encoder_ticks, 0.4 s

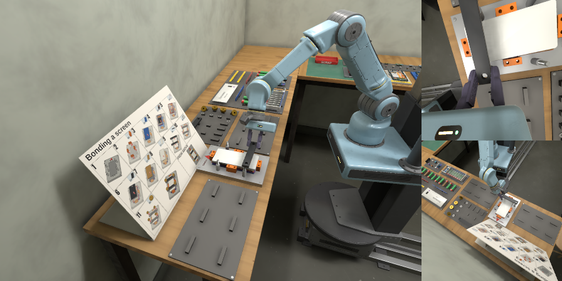R joints -22 35 -1 96 30 46 80, 573 291 71, 10 49 -87, 98 -19 0, 23. Torso joints 425. Base. Camera 582 1012 619, 15 -79 -60, -99 -17 -3
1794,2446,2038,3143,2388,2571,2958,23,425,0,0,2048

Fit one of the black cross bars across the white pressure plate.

1798,2448,2041,3144,2391,2571,2953,15,426,0,0,2048
